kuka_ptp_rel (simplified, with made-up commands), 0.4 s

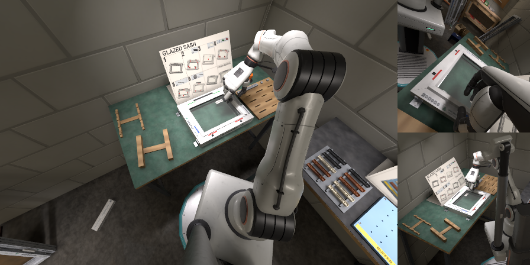R joints -10 38 77 -8 102 -166, 602 165 77, 10 -8 -99, -74 66 -13, 19, tips 24 38 154, 24 95 156, 9 62 105, -14 57 94, -30 56 84. Torso joints 470. Base. Camera 4 178 698, 46 15 -87, 32 -95 0

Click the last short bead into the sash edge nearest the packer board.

PTP_REL {A1 -1.35, A2 0.00, A3 3.27, A4 1.42, A5 -8.28, A6 3.96}
GRIP(19.3)
